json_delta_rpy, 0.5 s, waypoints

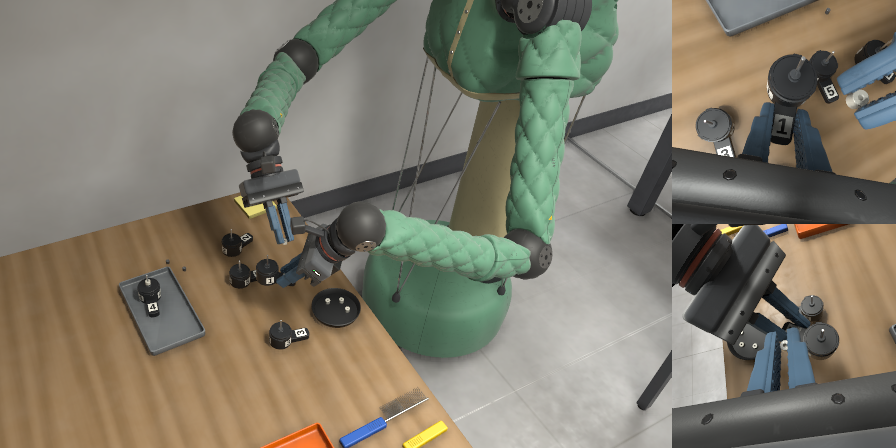R 763 468 971, -5 72 -69, 100 7 0, 9. L 770 505 902, 54 -34 -77, -53 -85 0, 21. Camera 1072 1335 1829, -32 -67 -66, -93 37 7

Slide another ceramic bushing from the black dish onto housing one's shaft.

{"right": {"position": {"x": 30.6, "y": 11.9, "z": -2.7}, "grip": 0.00}, "left": {"position": {"x": 0.1, "y": 0.8, "z": -0.5}, "rotation": {"roll": 0.0, "pitch": -0.1, "yaw": 0.0}, "grip": 0.00}}
